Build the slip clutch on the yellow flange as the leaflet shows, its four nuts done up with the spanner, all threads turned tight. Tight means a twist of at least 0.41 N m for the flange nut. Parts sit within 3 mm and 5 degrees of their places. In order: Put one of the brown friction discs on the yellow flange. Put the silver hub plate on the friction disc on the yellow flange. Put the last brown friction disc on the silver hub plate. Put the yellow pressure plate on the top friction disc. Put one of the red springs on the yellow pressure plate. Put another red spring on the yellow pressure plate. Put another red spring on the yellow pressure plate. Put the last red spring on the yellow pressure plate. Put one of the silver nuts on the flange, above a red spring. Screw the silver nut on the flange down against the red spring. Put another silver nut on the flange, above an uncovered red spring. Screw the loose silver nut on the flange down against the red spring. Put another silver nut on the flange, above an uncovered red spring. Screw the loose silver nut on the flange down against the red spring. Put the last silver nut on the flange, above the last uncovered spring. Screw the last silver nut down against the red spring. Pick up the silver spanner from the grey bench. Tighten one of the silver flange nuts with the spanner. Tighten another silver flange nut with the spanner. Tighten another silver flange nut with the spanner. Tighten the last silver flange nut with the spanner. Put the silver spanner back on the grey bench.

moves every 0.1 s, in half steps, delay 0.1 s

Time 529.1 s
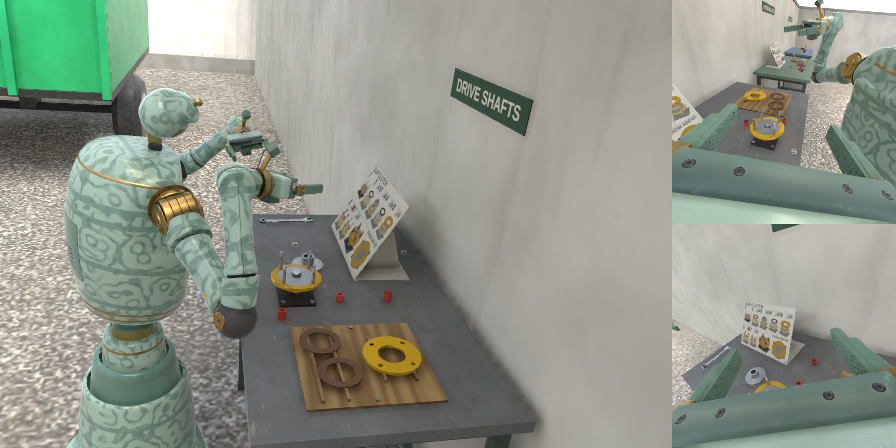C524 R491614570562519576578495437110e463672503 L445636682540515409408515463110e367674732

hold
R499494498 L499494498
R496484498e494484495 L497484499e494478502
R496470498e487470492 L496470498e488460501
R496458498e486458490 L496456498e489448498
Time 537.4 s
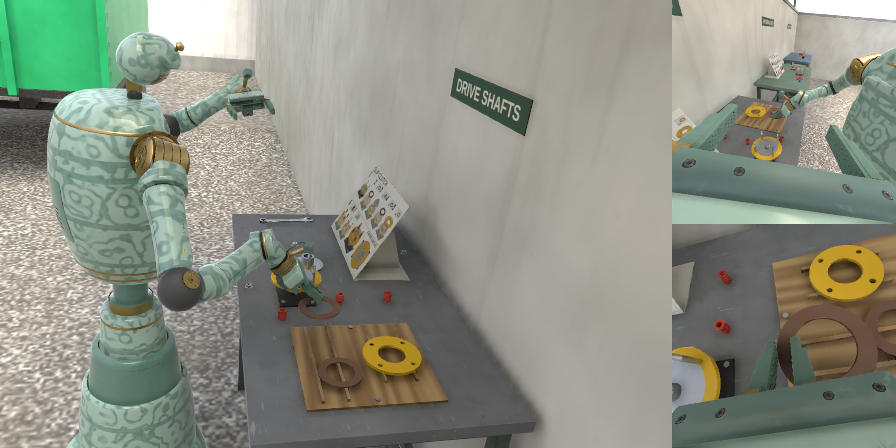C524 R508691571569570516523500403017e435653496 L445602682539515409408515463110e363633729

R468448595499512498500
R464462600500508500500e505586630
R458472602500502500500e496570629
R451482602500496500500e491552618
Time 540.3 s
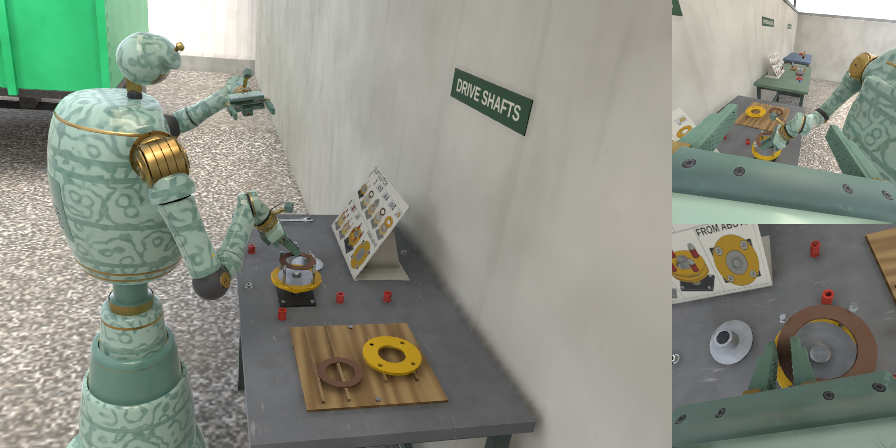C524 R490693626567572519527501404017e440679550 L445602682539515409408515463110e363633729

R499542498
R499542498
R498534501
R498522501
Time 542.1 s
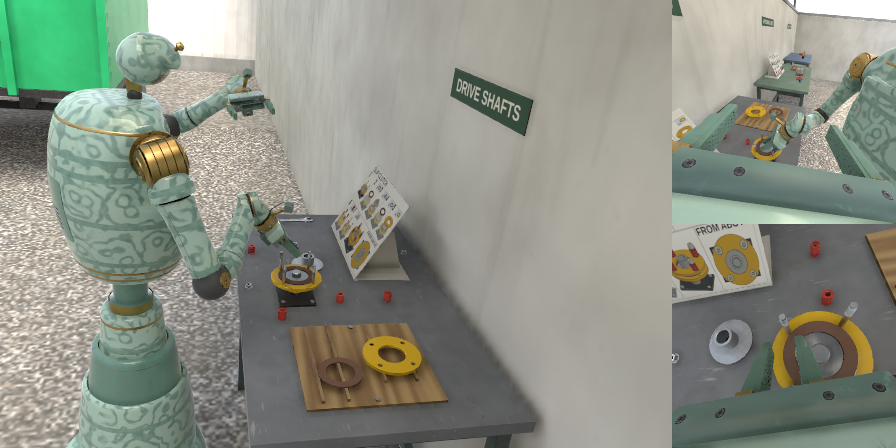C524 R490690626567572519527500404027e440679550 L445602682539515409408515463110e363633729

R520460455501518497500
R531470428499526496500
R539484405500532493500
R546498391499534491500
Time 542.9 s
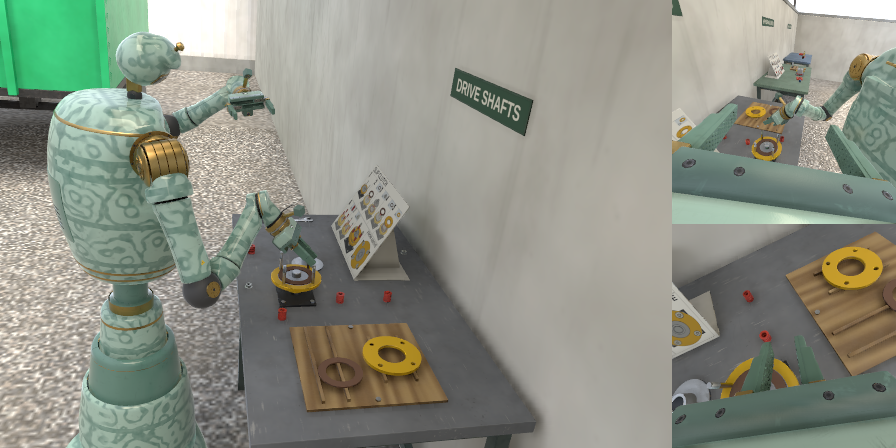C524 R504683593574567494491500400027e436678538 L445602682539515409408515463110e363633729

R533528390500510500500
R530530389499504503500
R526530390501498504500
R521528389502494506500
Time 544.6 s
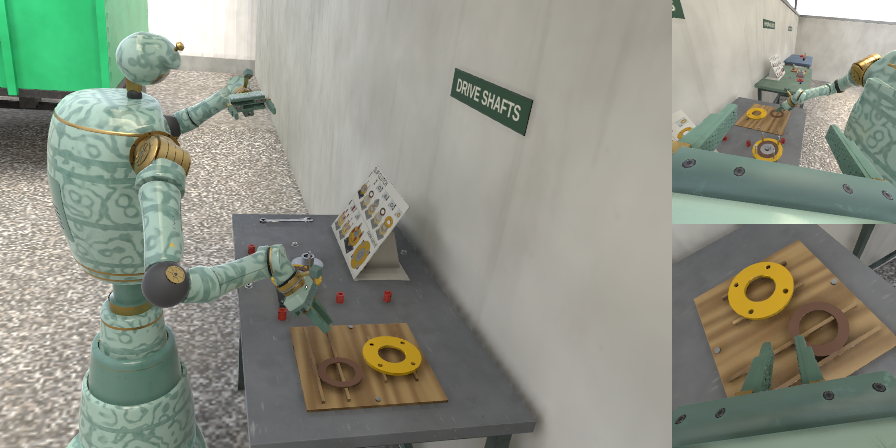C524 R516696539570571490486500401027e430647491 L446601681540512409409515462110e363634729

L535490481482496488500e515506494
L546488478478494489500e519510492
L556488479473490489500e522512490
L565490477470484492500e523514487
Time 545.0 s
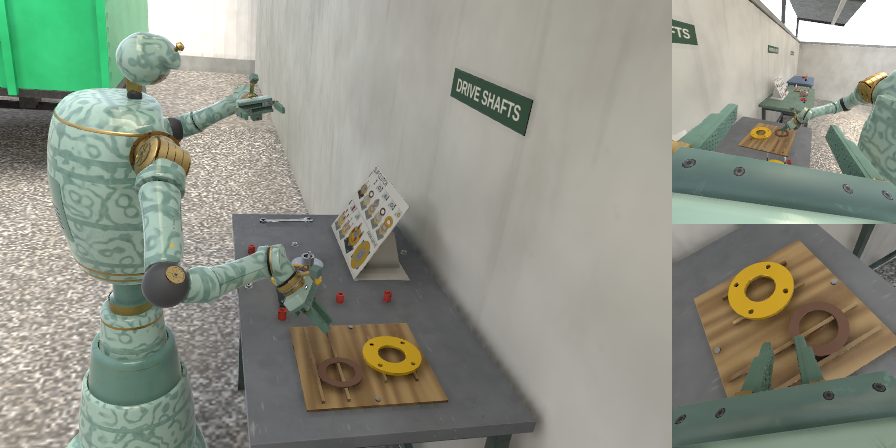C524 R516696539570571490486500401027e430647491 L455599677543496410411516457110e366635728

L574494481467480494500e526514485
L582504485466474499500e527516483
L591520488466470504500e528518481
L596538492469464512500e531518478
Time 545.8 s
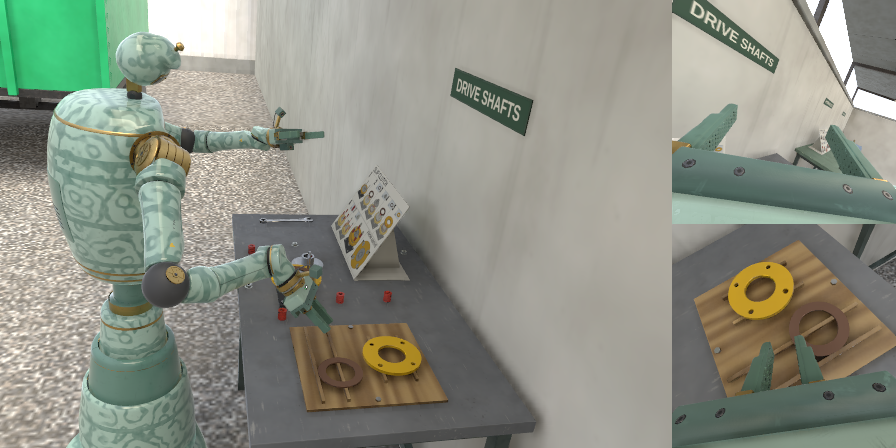C524 R516696539570571490486500401027e430647491 L494614672580472447441482421110e379641720

L563650489501460548500e528512474
L543664485509464552500e529510475
L522670482516470555500e527508476
L501668480521474556500e525508476
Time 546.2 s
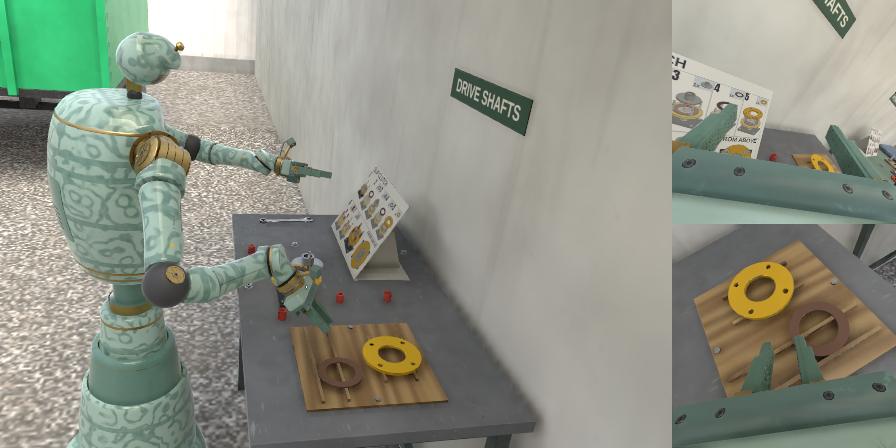C524 R516696539570571490486500401027e430647491 L506647670596505471474468409110e386645714

L482658481526480555500e523506477
L467646484526486552500e521504478
L459630490527490547500e521502481
L454608490527494542500e517502483
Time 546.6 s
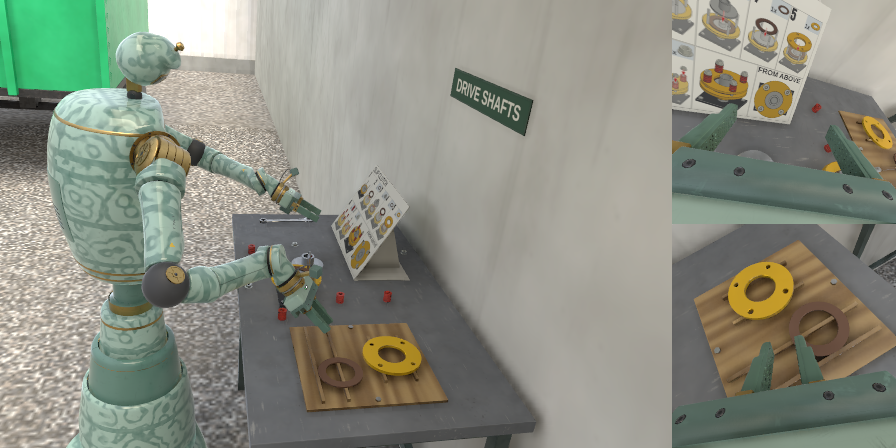C524 R516696539570571490486500401027e430647491 L502680666589545488497480402110e391647709

L455590492523498537500e516502484
L461568496519498531500
L467550498516500523500
L477532499510500515500
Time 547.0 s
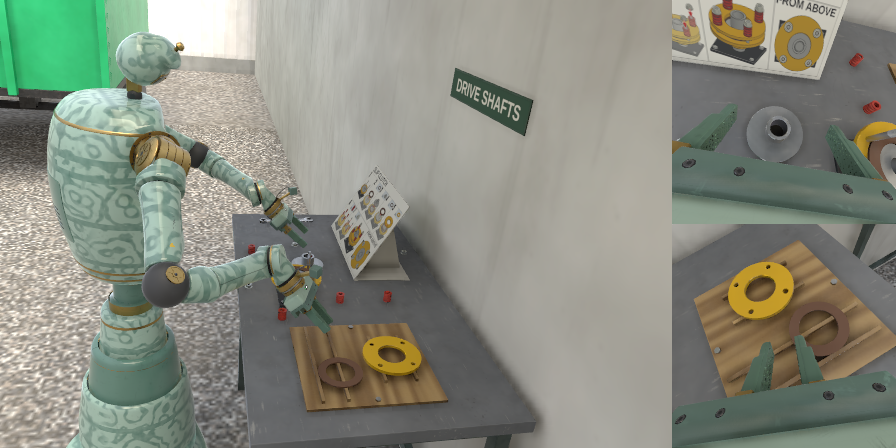C524 R516696539570571490486500401027e430647491 L493698664574567499503496400110e394648705

L488514501506500508500
L496504501
hold
hold
hold
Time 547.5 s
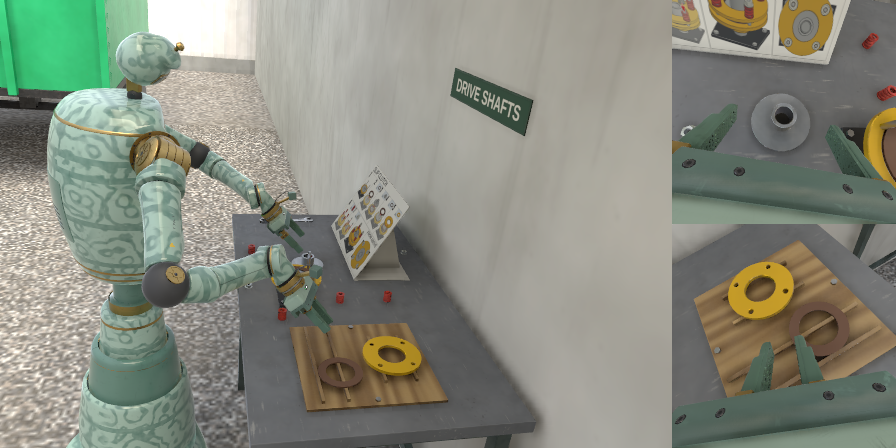C524 R516696539570571490486500401027e430647491 L491702664571571502502500400110e395648704

hold
hold
L499498498
hold
L500498500
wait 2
L508518497500500500460
L518540495497500499460
L524550496497500499472
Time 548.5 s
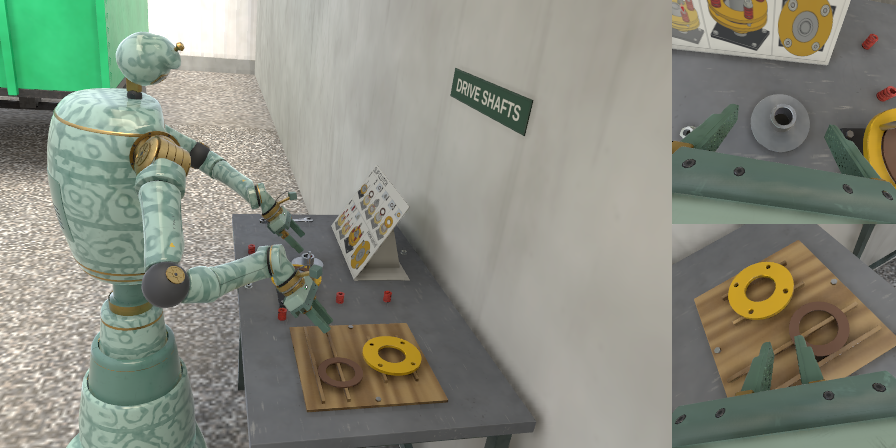C524 R516696539570571490486500401027e430647491 L492703664571571502502500400092e395648704

L523546499
L517538500
L513528501
L510522500
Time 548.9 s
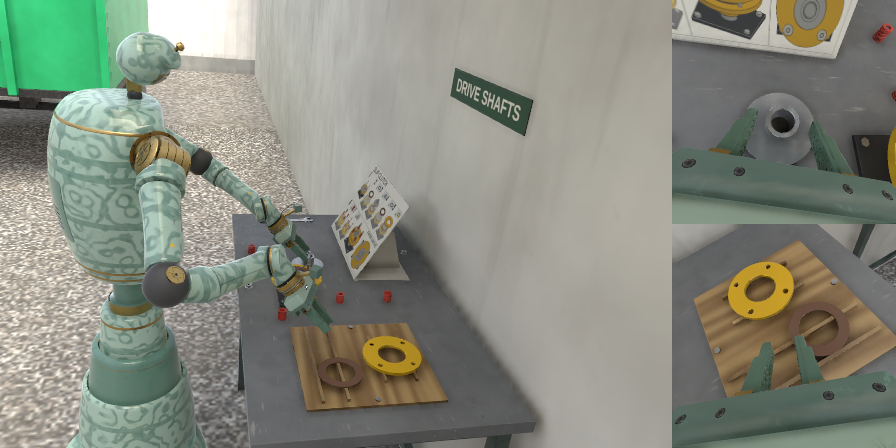C524 R516696539570571490486500401027e430647491 L497713663571571501503499400064e398651697

L507518500
L504510499
L500502500500500500466
hold
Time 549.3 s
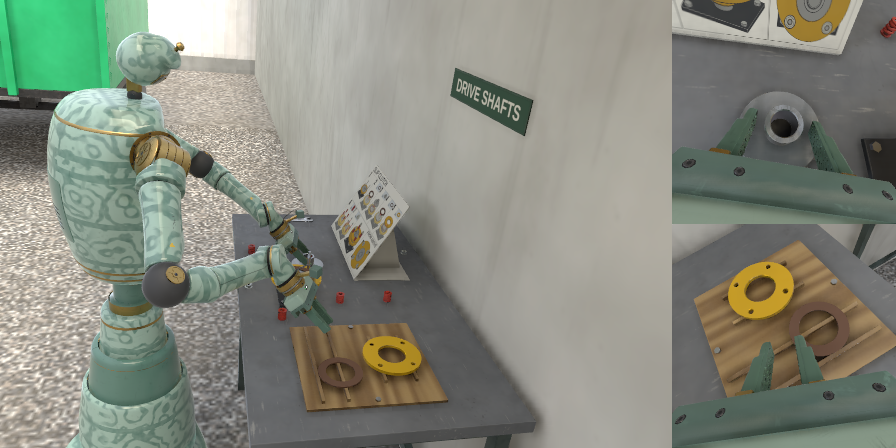C524 R516696539570571490486500401027e430647491 L499717663571571501502499400064e400652694

hold
hold
hold
hold
L500478500
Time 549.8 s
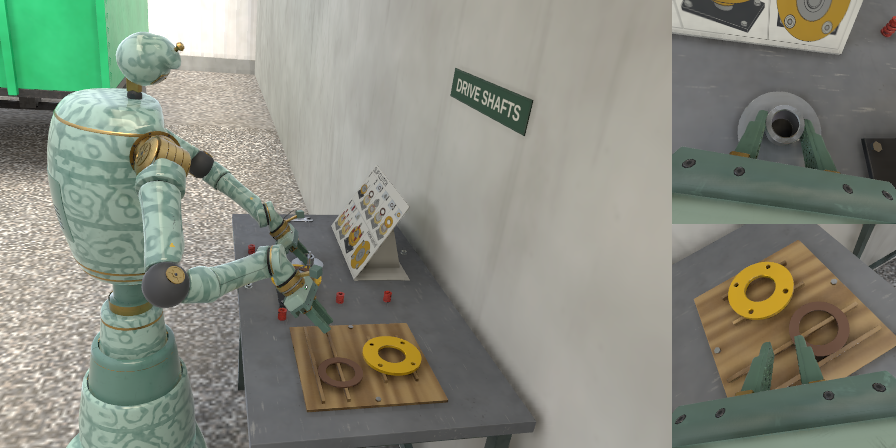C524 R516696539570571490486500401027e430647491 L499717663571571501502499400041e400652694

L500454500500502500500
L499432496502508499500
L495420486501516497500
L489406476499524498500
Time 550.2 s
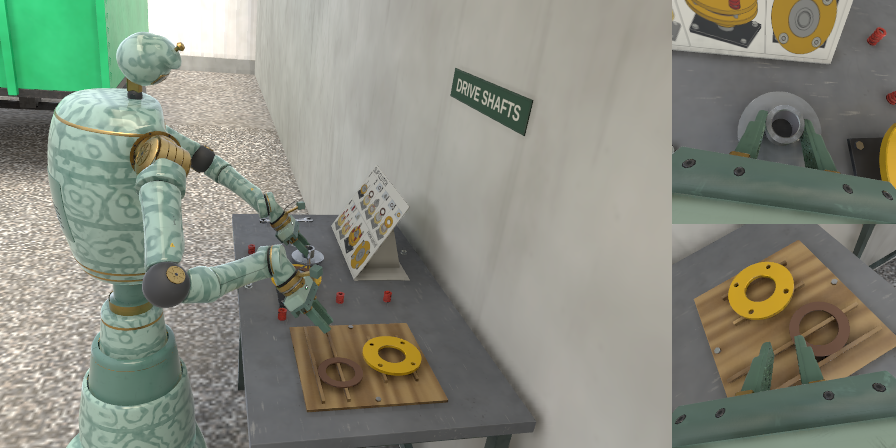C524 R516696539570571490486500401027e430647491 L498707663571571498498499400041e400648698

L483394465500530500500
L477392455500530500500
L469396448500528500500
L464406440500526500500
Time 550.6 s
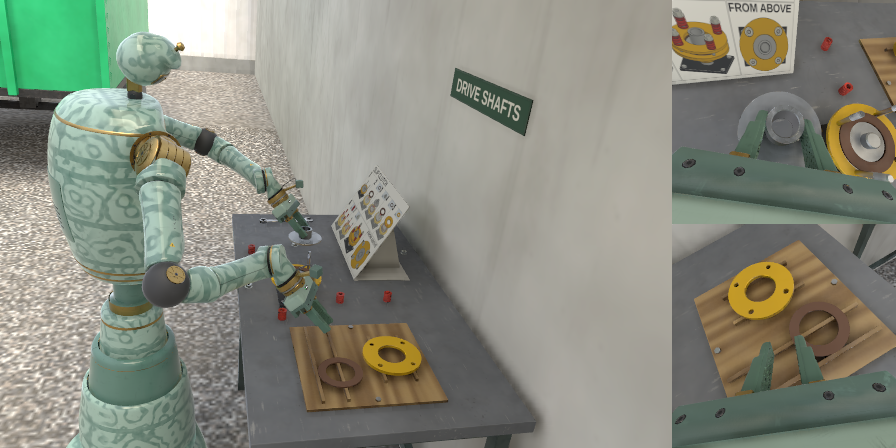C524 R516696539570571490486500401027e430647491 L494686655568571484478499402041e400636707

L462420431499524498500
L462446424499520498500
L465472417499516498500
L470502411499516498500e519524468
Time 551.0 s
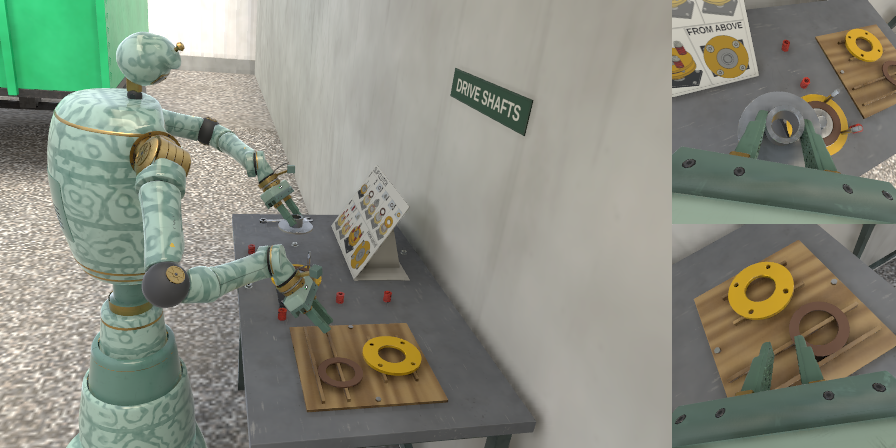C524 R516696539570571490486500401027e430647491 L486673640565571473463499407041e402627709

L474522409499514498500e519536458
L478530423499512498500
L486528444499510498500
L492516471500506500500
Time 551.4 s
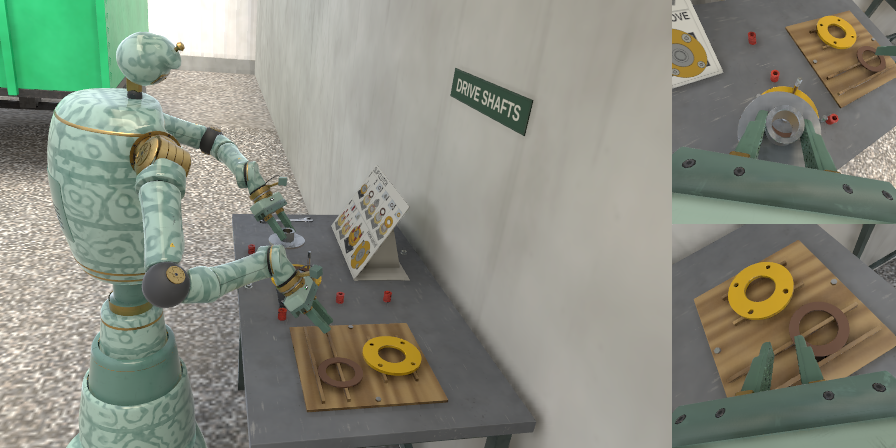C524 R516696539570571490486500401027e430647491 L482678622562571467454499411041e407633701

hold
hold
L497496502499500498500
L498496501
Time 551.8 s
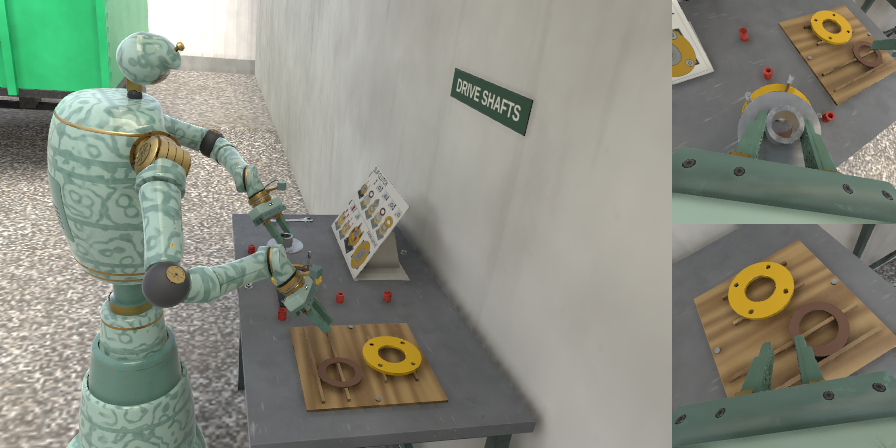C524 R516696539570571490486500401027e430647491 L481680620562571466452499412041e408635699

hold
L502496499
L515498490
L529500482
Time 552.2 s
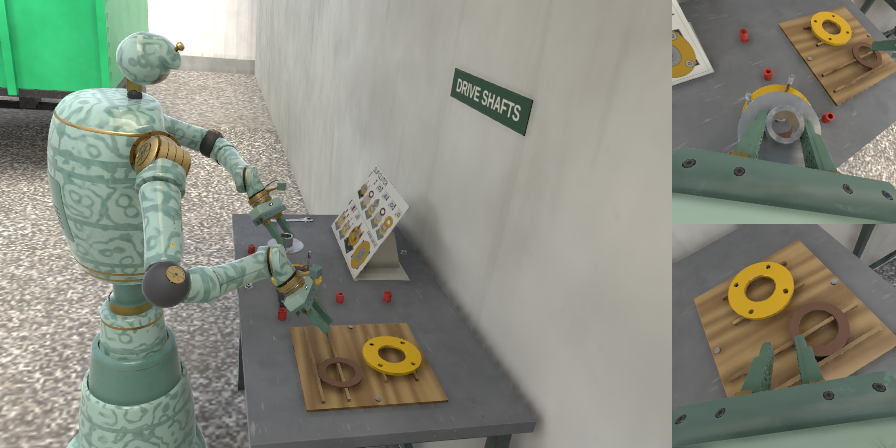C524 R516696539570571490486500401027e430647491 L482680619562570466452499412041e408635699

L536502478
L536506478
L527512483
L516516489502502499500
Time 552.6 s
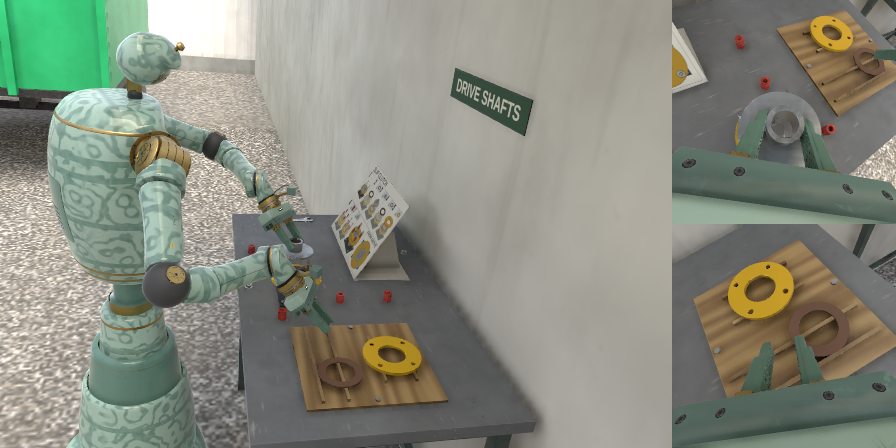C524 R516696539570571490486500401027e430647491 L490682615562571465452499412041e412634692

L507516495
L502514499500500500500
L497516499
L497520499
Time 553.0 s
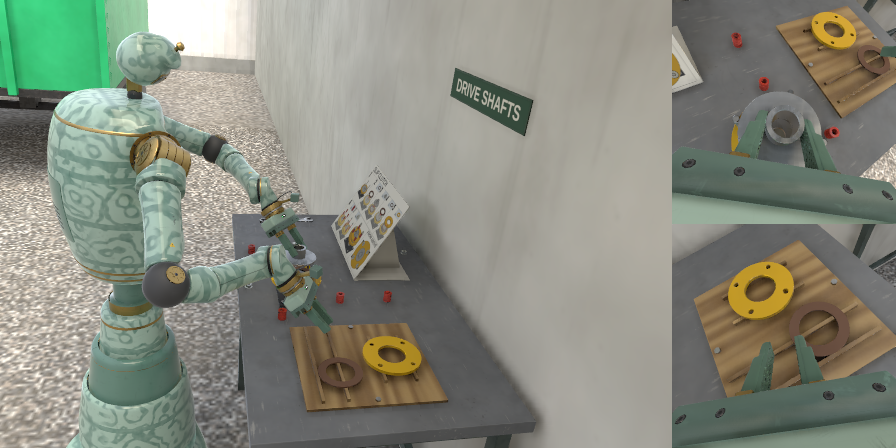C524 R516696539570571490486500401027e430647491 L492686614562571465452499412041e413636689

L497530499
L497536499
L497538502
L497538502
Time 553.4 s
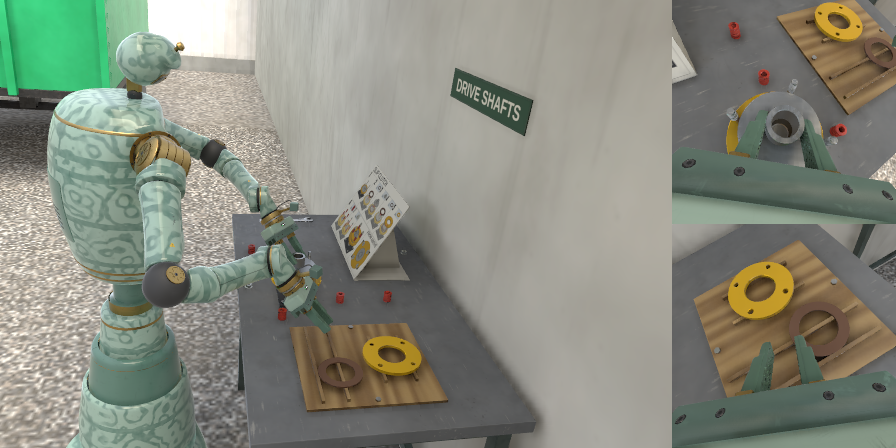C524 R516696539570571490486500401027e430647491 L492693614562571465452499413041e412640687

L498528501
L498518501
L497506499
hold
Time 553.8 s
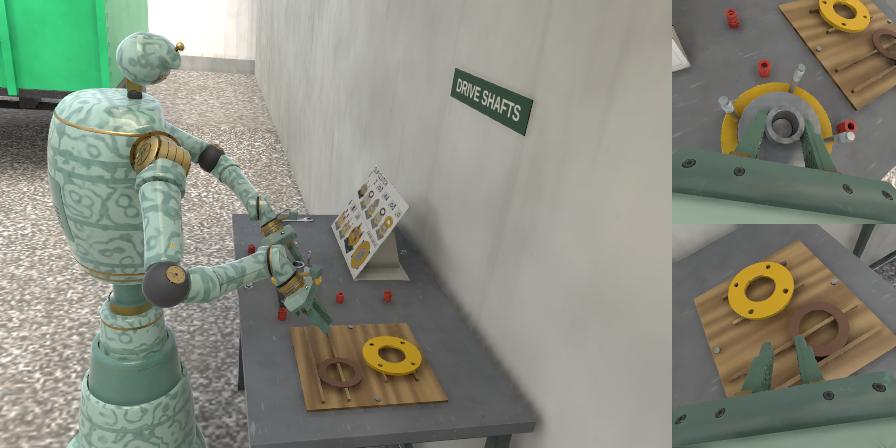C524 R516696539570571490486500401027e430647491 L492700614562571465452499412041e411643685

hold
hold
L500500500500500500510
L500500500500500500508
hold
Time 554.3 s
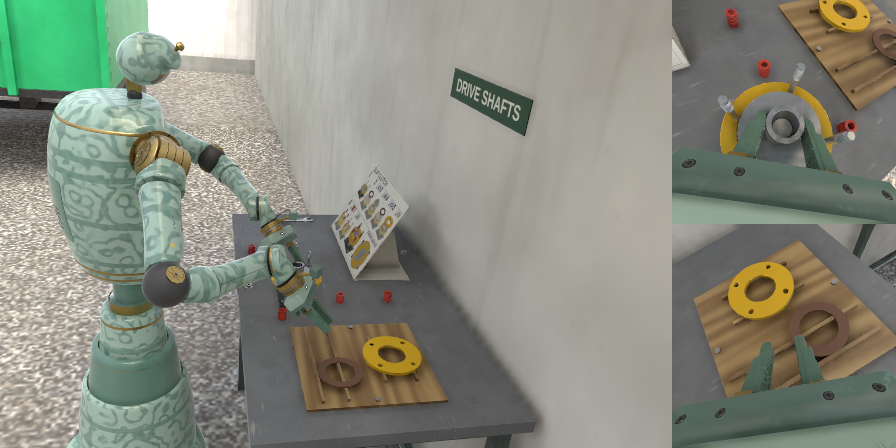C524 R516696539570571490486500401027e430647491 L492700614562571465452499412051e411643685

hold
R507500493500504500511 L498484501
R519502478500512500500 L498456501
R522510472500516500500 L500436500
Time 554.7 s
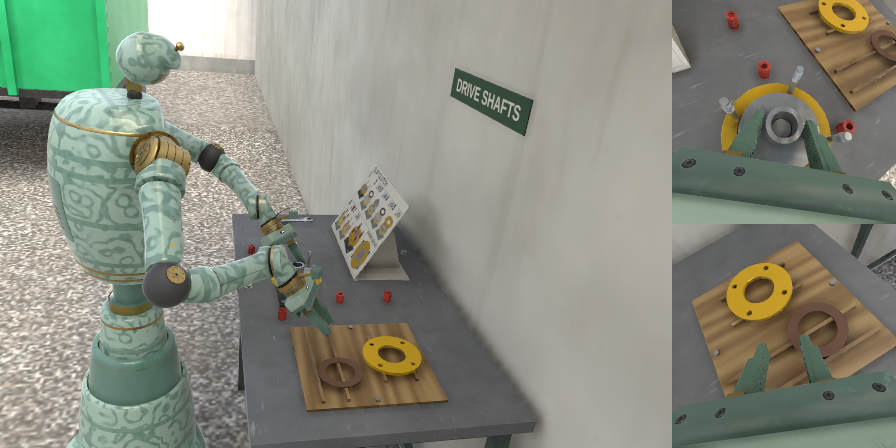C524 R517696537569571488483500401038e430648491 L491697614562571466452499412049e411643686

R517524479500512500500 L501430502500498500500e509470516
R508524487 L495436511500494500500
L487450523500488500500
R498502501 L477466545500484500500
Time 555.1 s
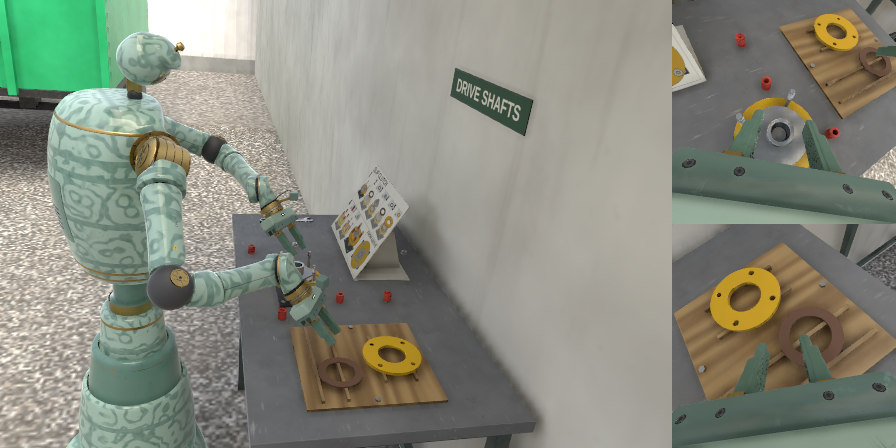C524 R521701533568571483476500403038e431650493 L491683615563571467454499411049e412636690

L466480570500478500500
L456496588500474500500
L450510600500472500500
L448518604500470500500
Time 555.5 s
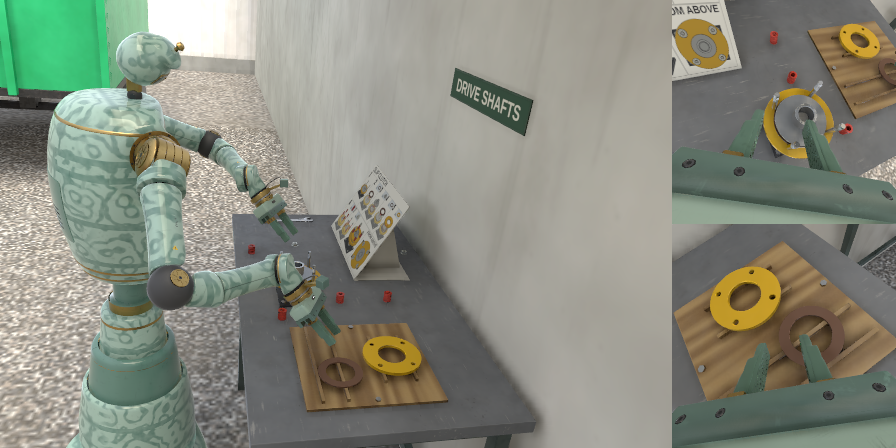C524 R521701534568571483476500403038e431650493 L483680631568571478470499405049e406636701

L446524605500470500500
L446528605501472502500
L445532603501472502500
L447534600500472500500
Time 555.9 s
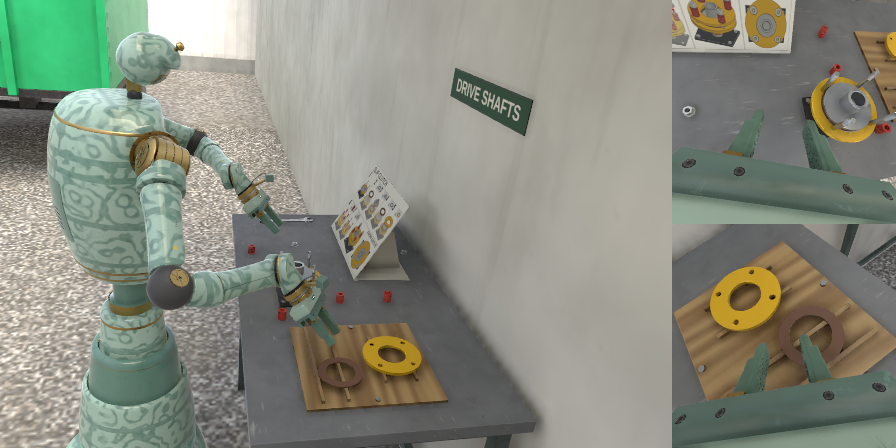C524 R521701534568571483477500403038e431650493 L471685654570571493491499400049e391639714

L449538596500472500500
L458538580501474502500
L469538558501478502500
L482528534500484500500
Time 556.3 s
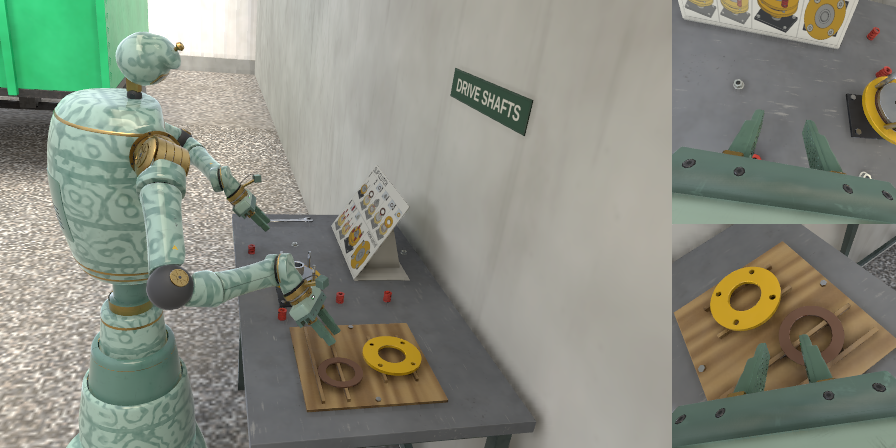C524 R520701534568571483477500403038e431650493 L461693672570571507511499401049e375642721

hold
hold
hold
hold
R514516500
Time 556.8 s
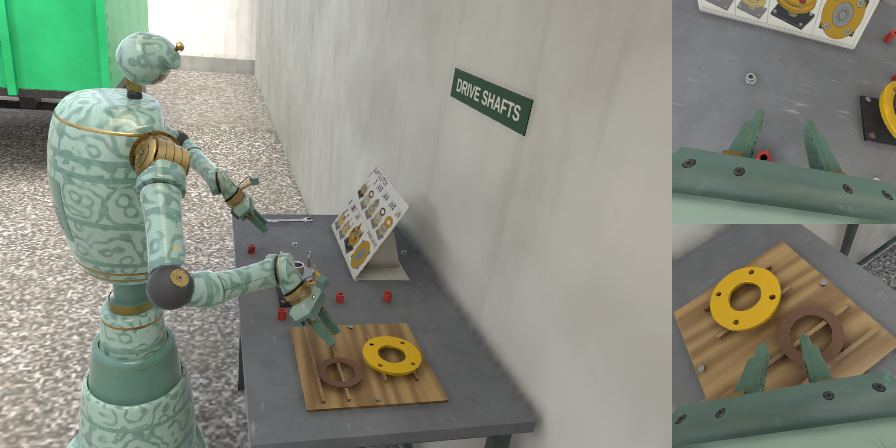C524 R521701534568571483476500403038e431650493 L459696675570571511516499401049e372644721

R527536501
R532546500 L500500500
R528546498
R521540495
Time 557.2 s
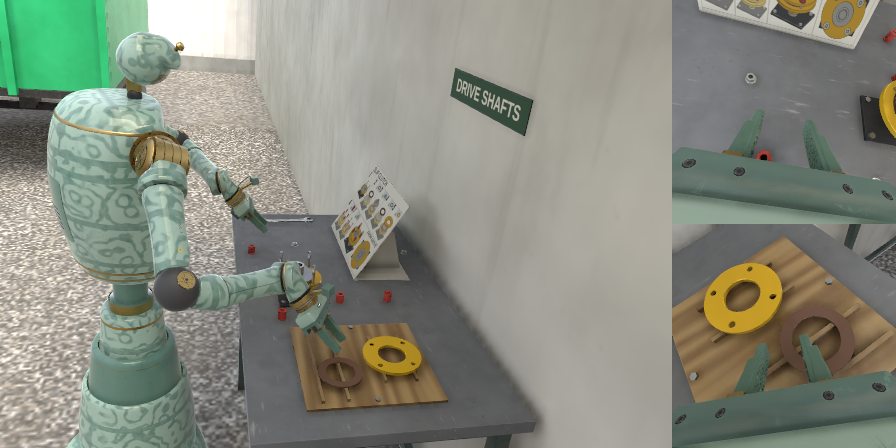C524 R525707534568571483476500403038e434653496 L459696675570571511516499401049e372644721

R514530495
R509522496
R508516497
R504510499
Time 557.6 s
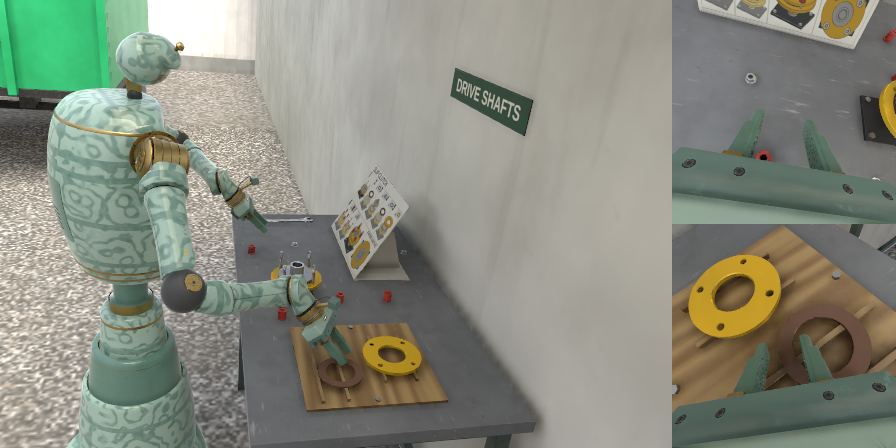C524 R529714533568571483476500403038e436655499 L459696675570571511516499401049e372644721

R500502500502502499462
hold
R500498500500500500500
hold
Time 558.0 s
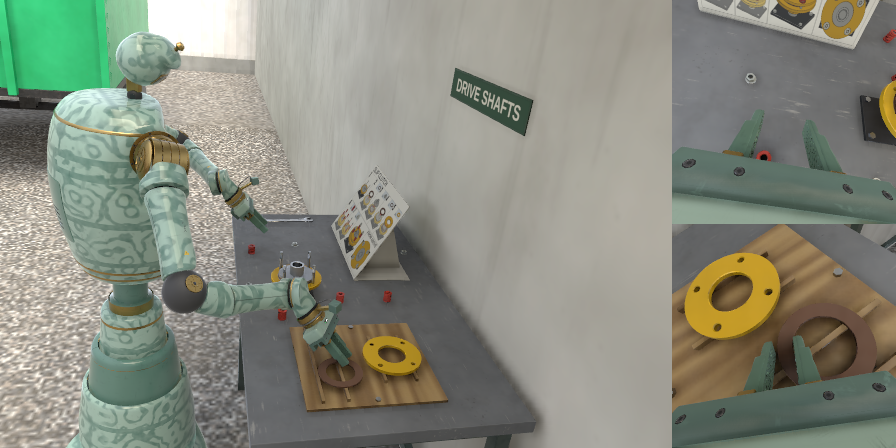C524 R530716532569571483475500403018e436656500 L459696675570571511516499401049e372644721

hold
hold
R498478501
R498456501
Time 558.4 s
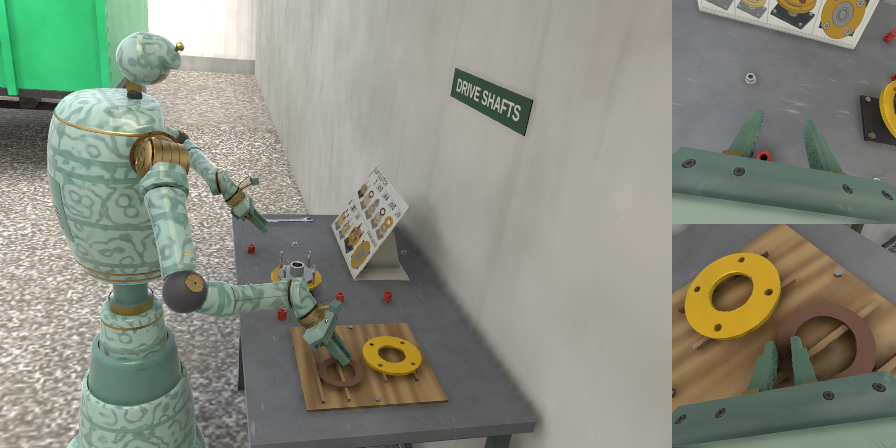C524 R530715533568571483476500403018e437656500 L459696675570571511516499401049e372644721

R496446508500496500500e501482484
R491442523500494500500
R482440549499492498500
R473440570499490498500
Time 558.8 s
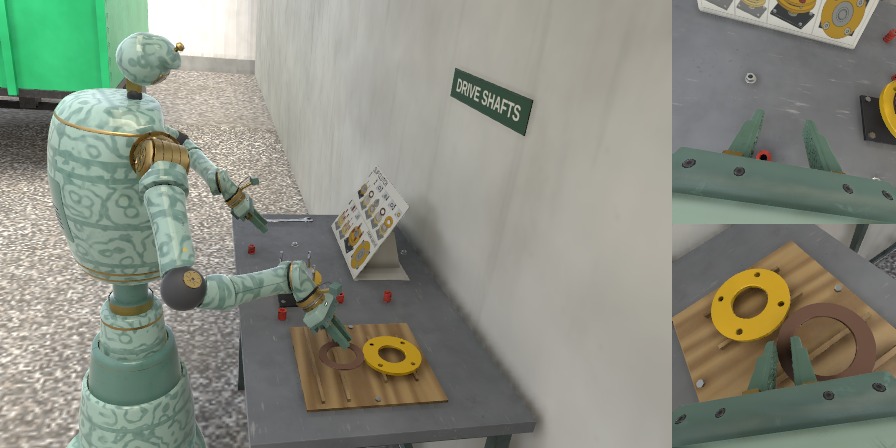C524 R528703536569571485479500402018e437652497 L459696675570571511516499401049e372644721

R465444587499490498500
R459450596499490498500
R457454600501490497500e504546548
R453460601501490497500e502554559
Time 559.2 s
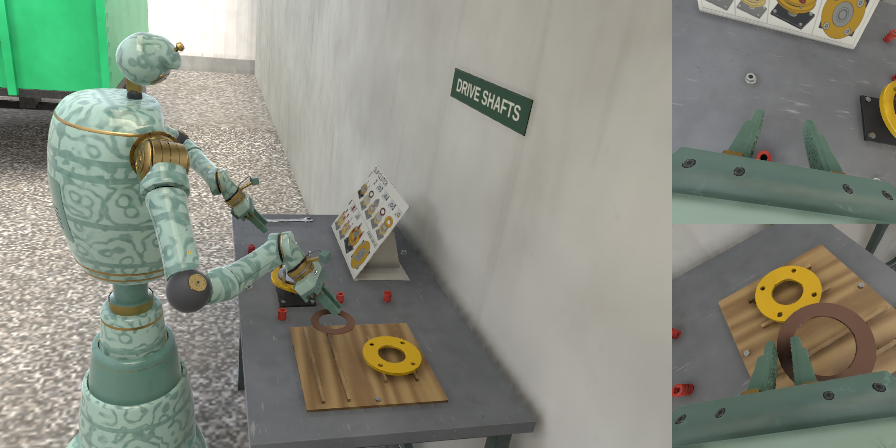C524 R520692555571570490486500401018e438656501 L459696675570571511516499401049e372644721

R451464602501490497500e505554567
R451468602501488497500e505552574
R449472603500486500500
R445476603501484502500
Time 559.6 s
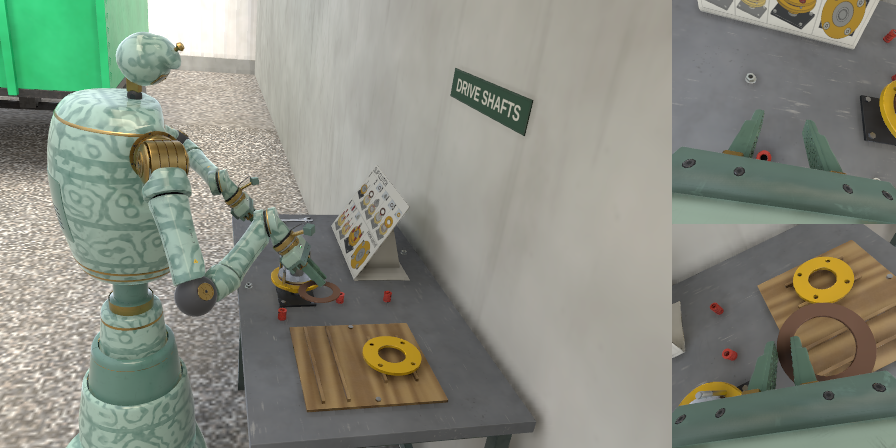C524 R509684577573568496494500400018e439668515 L459696675570571511516499401049e372644721

R442480603501484502500
R442484603501482502500
R442488603499480503500
R441494601499480503500
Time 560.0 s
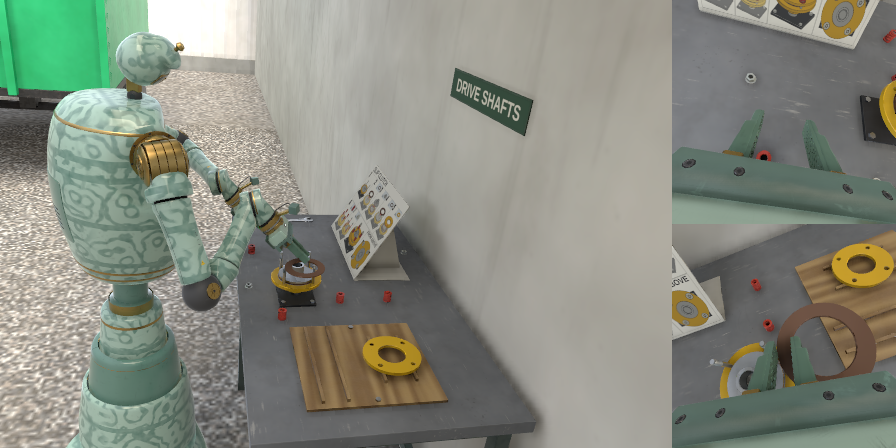C524 R496681599572569505507500400018e438677534 L459696675570571511516499401049e372644721

R440502597499480503500
R443508590501480502500
R454514571501482502500
R467516547501486502500
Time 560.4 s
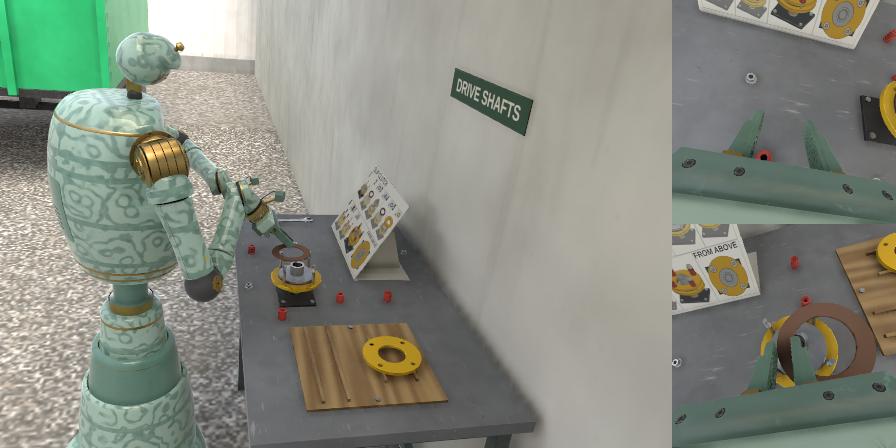C524 R484681619569571515521500402018e435680549 L459696675570571511516499401049e372644721

R484510523501492502500
hold
hold
R499500498
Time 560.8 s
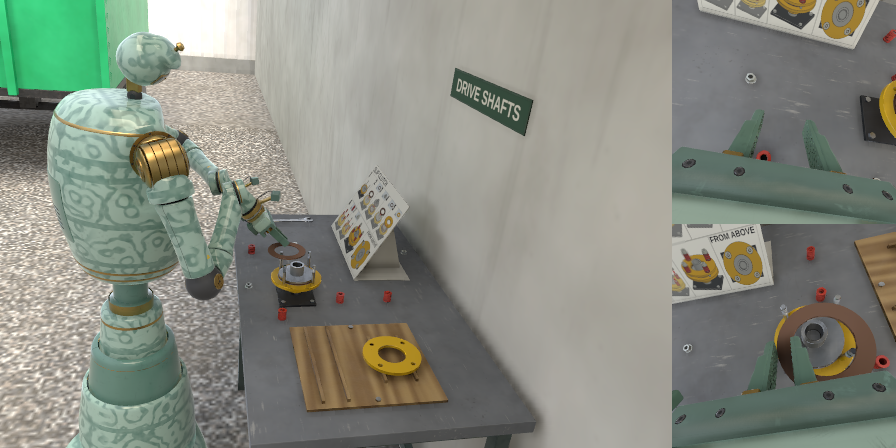C524 R481683624568571519526500403018e435680552 L459696675570571511516499401049e372644721

R503500501
R518502505
R535506508
R539512507
R533516506503500501500
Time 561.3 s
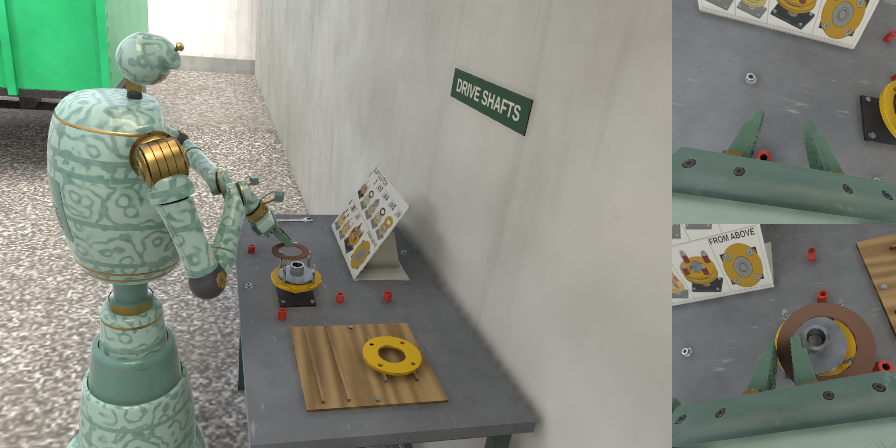C524 R485684625568571518526500403018e438680552 L459696675570571511516499401049e372644721

R518518505
R506518501
R499518498
R499518498
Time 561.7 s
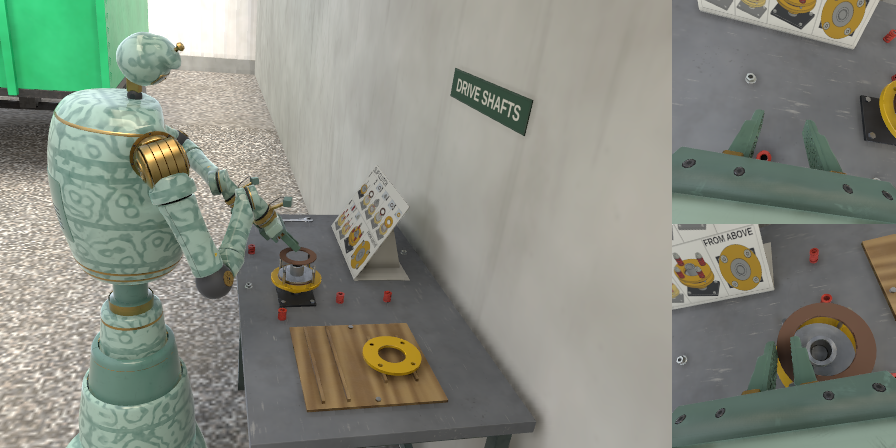C524 R489688626568571519526501403018e442678550 L459696675570571511516499401049e372644721

R499524498
R500534500
R500540500
R497540499
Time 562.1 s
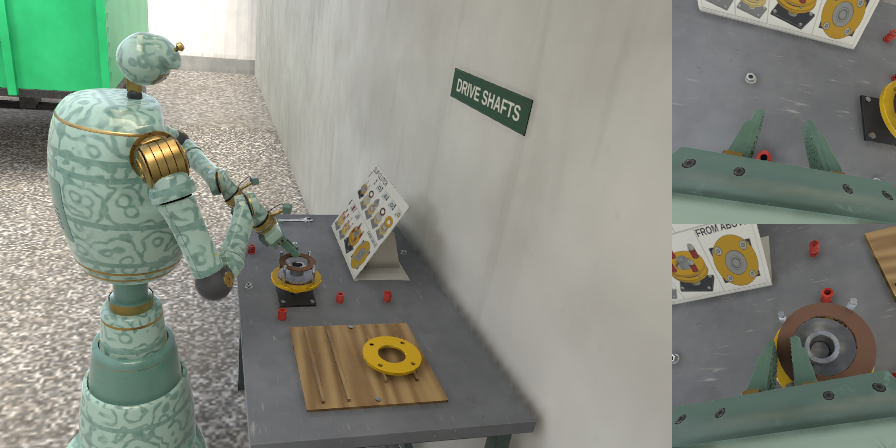C524 R489694626568571519526501403018e442677548 L459696675570571511516499401049e372644721

R499534498
R499524498
R500512500
hold
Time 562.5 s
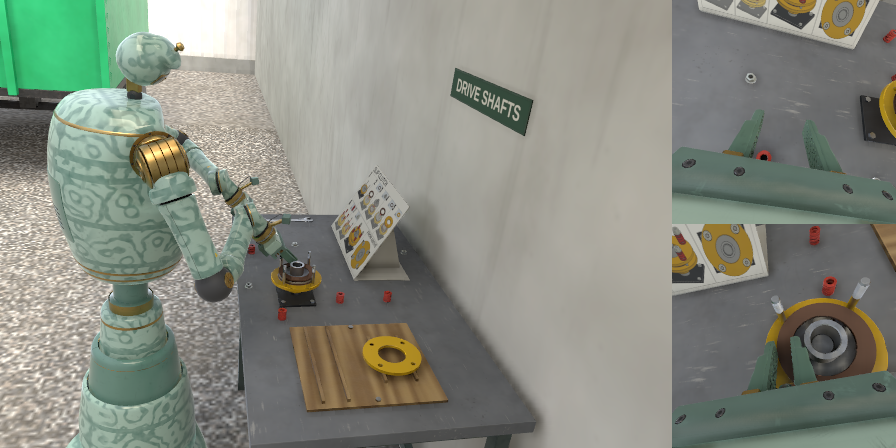C524 R489701626568571519526501403018e443677545 L459696675570571511516499401049e372644721

R498502501
hold
R498502501501500502510
R498502501501500502505
hold
